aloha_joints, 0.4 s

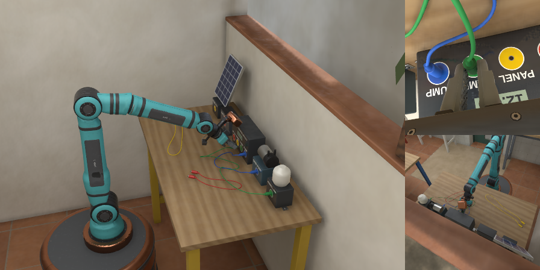R joints 10 -4 117 8 23 -10, 734 -112 67, 70 -8 -71, 11 99 0, 13. Camera -124 -1748 1248, 33 79 -52, 92 -39 0
[0.182, -0.078, 2.039, 0.134, 0.401, -0.175, 0.12]

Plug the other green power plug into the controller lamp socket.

[0.180, -0.022, 2.007, 0.145, 0.377, -0.186, 0.00]
